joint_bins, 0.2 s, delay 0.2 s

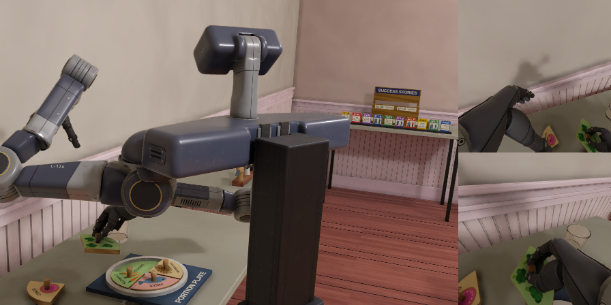R joints 19 50 -77 88 18 -59 92, 557 72 115, 11 57 -81, 98 -20 -1, 10, tips 15 32 124, 24 57 125, 6 57 125, -10 43 56, -22 42 51. L joints 48 96 -44 102 65 -114 83, 495 230 435, 20 -26 -94, -80 -60 0, 96, tips 15 12 123, 21 -106 124, 4 -106 125, -13 -107 122, -28 -104 102. Torso joints 663. Base. Camera -729 762 716, 71 -67 -22, -68 -73 5

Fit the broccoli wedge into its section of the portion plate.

147 137 116 131 169 145 86 0 128 128 128 128 128 128 128 128 128 128 128 128 128 128 128 128 128 128 128 128 128 128 255 128 128 128 128 128 128 128 128 128 128 128 128 128 128 128 128 128 128 128
